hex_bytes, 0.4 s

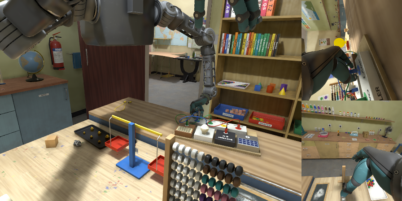R 128 -27 369, 39 89 22, 53 -1 -85, 96, tips 15 -12 123, 21 106 124, 4 106 125, -13 107 122. L 294 470 1066, -2 56 -83, 100 4 0, 11, tips 15 -28 124, 15 -66 125, 7 -42 71, -10 -40 65. Base. Camera 539, 1 33 95, 100 -2 0

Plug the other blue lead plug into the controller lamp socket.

80080080080080080000080080080080080080080080080080080080070C7D47917AE8E1856E3E8008008008008008007F87EF81E800800800800800800
